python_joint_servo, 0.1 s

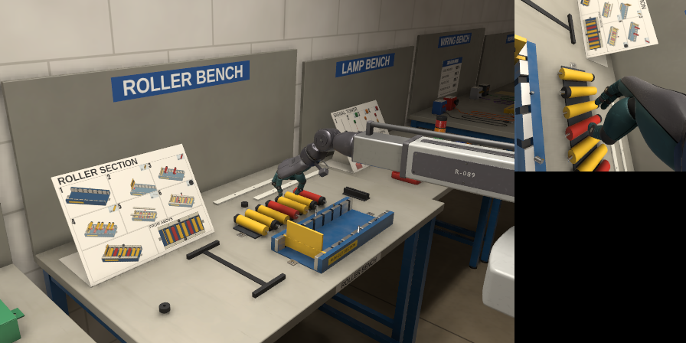R joints -4 88 126 11 -48 -50, 773 78 122, 24 -27 -93, 74 68 -1, 37, tips 15 22 122, 24 73 123, 7 73 123, -8 31 78, -18 32 70. Torso joints 694. Base. Camera -115 1110 704, 66 -66 -35, -70 -71 1
arm.servo_j([-0.077, 1.541, 0.126, 0.191, -0.839, -0.870])
arm.gripper.move(0.037)
arm.move_thumb(0.015, 0.022, 0.122)
arm.move_index(0.024, 0.073, 0.123)
arm.move_middle(0.007, 0.073, 0.123)
arm.move_ring(-0.008, 0.031, 0.078)
arm.move_little(-0.018, 0.032, 0.070)
torso.move(0.694)
base.move(0.000, 0.000, 0.000)

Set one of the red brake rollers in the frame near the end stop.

arm.servo_j([-0.008, 1.526, 0.150, 0.452, -0.915, -1.304])
arm.move_thumb(0.015, 0.021, 0.122)
arm.move_little(-0.018, 0.033, 0.071)
